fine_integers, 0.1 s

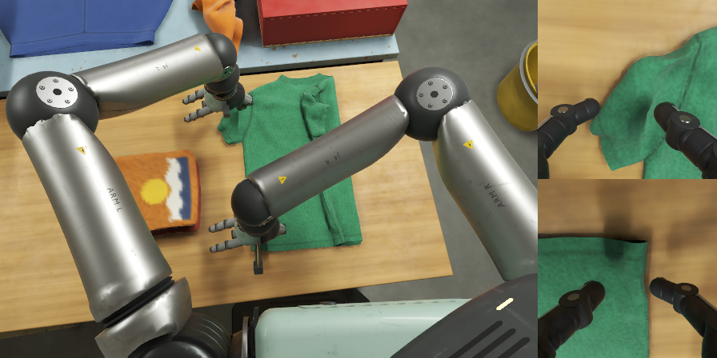R 288 151 47, -1 0 -100, -7 100 0, 34, tips 0 -27 145, 23 103 129, 0 25 147, -23 102 129. L 616 216 55, 21 2 -98, 7 -100 0, 42, tips 0 30 145, 23 -103 129, 0 -29 146, -23 -103 129. Base. Camera 155 143 913, 30 -2 -95, -4 -100 1
28796,15099,4745,1043,-31250,-13,3446,0,-2689,14495,2303,10274,12905,0,2527,14665,-2303,10237,12945,61578,21592,5516,-31112,-1116,-3277,4180,0,3037,14516,2303,-10288,12897,0,-2912,14647,-2303,-10273,12900,0,0,0

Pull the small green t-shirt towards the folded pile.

28789,15101,3667,1051,-31258,-7,3465,0,-2704,14490,2303,10306,12922,0,2538,14659,-2303,10274,12927,61580,21587,4196,-31119,-1135,-3304,4211,0,3113,14508,2303,-10297,12902,0,-2924,14640,-2303,-10254,12933,18,18,5
